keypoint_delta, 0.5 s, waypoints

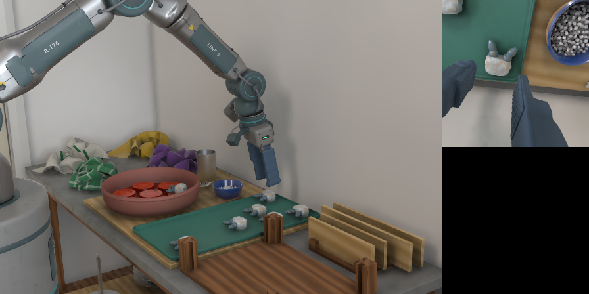R 87 546 1640, 16 98 14, -40 -7 91, 48. Base. Camera 622, -1 28 96, 100 4 0

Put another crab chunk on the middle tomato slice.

R503536492501499502498500501 B500500500
